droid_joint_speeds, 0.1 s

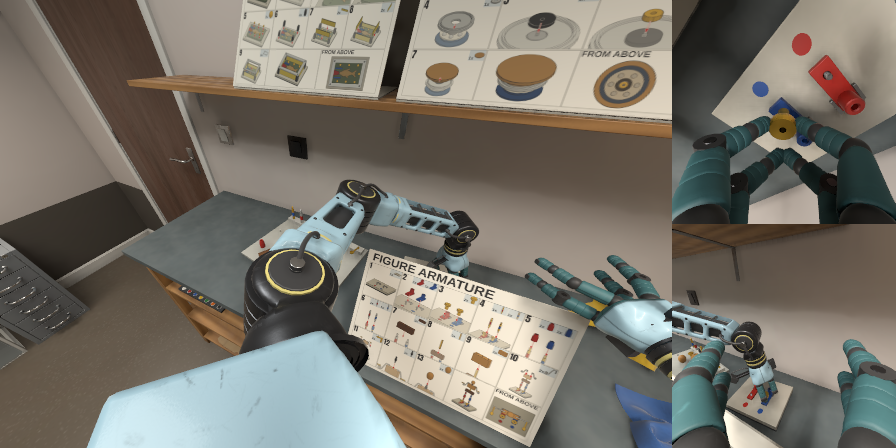R joints 67 9 -70 74 -62 20 -145, 566 206 337, 26 96 -8, 97 -26 0, 112, tips 19 -66 131, 19 66 131, -19 66 131, -19 -66 131. L joints 76 58 -95 70 -95 60 111, 566 417 66, 20 0 -98, -11 99 -2, 20, tips 19 17 130, 19 -19 130, -19 -5 130, -19 5 130. Torso joints 801. Base. Head 72 38. Camera 81 85 653, 23 75 -62, 95 -30 0

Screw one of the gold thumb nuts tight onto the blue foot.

[0.00, 0.00, 0.01, 0.00, 0.00, 0.00, 0.00, 0.00, 0.000, 0.000, 0.000, 0.000, 0.000, 0.000, 0.000, 0.000, 0.000, 0.000, 0.000, 0.000, -0.12, -0.14, 0.22, -0.38, 0.49, 0.27, -2.63, 0.96, 0.000, 0.000, 0.000, 0.000, 0.000, 0.000, 0.000, 0.000, 0.000, 0.000, 0.000, 0.000, 0.000, 0.000, 0.000, 0.00, 0.00, 0.00]
